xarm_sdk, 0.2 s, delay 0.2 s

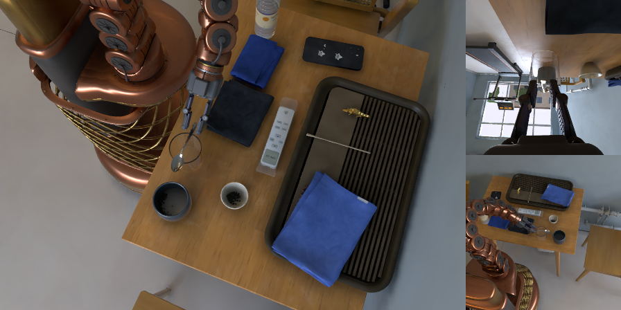R 328 -194 105, -3 -74 -67, 100 2 -7, 23. Camera 563 -518 999, -12 30 -94, 93 36 -1
arm.set_servo_cartesian([328.5, -193.7, 105.4, -174.3, 47.9, 95.5])
arm.set_gripper_position(205)

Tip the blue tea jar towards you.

arm.set_servo_cartesian([328.1, -196.8, 146.1, -178.6, 47.5, 87.1])
arm.set_gripper_position(232)
